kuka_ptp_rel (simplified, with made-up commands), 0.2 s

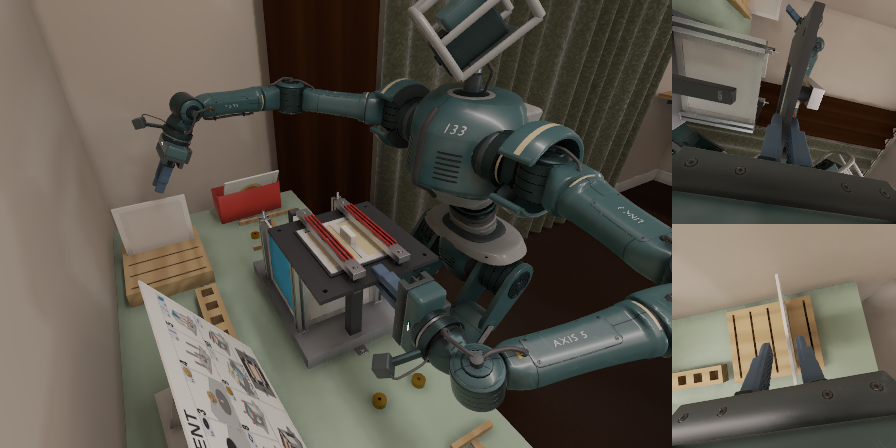R joints 97 43 -92 60 -96 66 -163, 685 -359 193, 50 1 -86, 2 -100 1, 30. L joints 87 77 -102 96 3 71 -17, 417 239 230, 0 -100 0, 0 0 100, 8. Torso joints 376. Base. Camera 697 615 626, -40 -74 -54, -88 47 0

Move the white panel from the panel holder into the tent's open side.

R: PTP_REL {A1 -0.49, A2 -0.37, A3 -0.05, A4 -0.71, A5 -0.06, A6 -0.45, A7 -0.03}
L: GRIP(0.0)
